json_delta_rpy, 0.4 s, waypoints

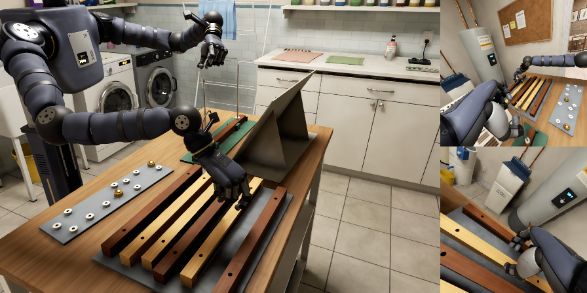R 699 -432 89, 0 0 -100, 95 -31 0, 34, tips 15 23 125, 24 71 126, 6 71 126, -10 40 66, -22 39 59. L 556 -28 305, -25 -46 -85, -55 79 -26, 19, tips 17 -23 106, 17 -71 108, 6 -43 74, -10 -40 66, -21 -39 60. Base. Camera 780 -1036 550, -15 88 -46, 99 16 -1

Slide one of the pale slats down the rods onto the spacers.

{"right": {"position": {"x": 2.1, "y": -0.9, "z": -51.7}, "thumb": {"thumb_x": 0.0, "thumb_y": 0.4, "thumb_z": -0.3}, "index": {"index_x": 0.1, "index_y": 0.2, "index_z": 0.0}, "middle": {"middle_x": 0.0, "middle_y": 0.2, "middle_z": 0.1}, "ring": {"ring_x": -0.1, "ring_y": 0.0, "ring_z": -0.7}, "little": {"little_x": 0.3, "little_y": 0.0, "little_z": 0.2}}, "left": {"position": {"x": -0.8, "y": 0.1, "z": -0.2}, "thumb": {"thumb_x": 0.0, "thumb_y": 0.1, "thumb_z": 0.0}, "index": {"index_x": 0.0, "index_y": -0.1, "index_z": 0.0}, "middle": {"middle_x": 0.0, "middle_y": -0.3, "middle_z": -0.6}, "ring": {"ring_x": 0.0, "ring_y": -0.1, "ring_z": 0.0}, "little": {"little_x": 0.3, "little_y": 0.1, "little_z": 0.1}}}
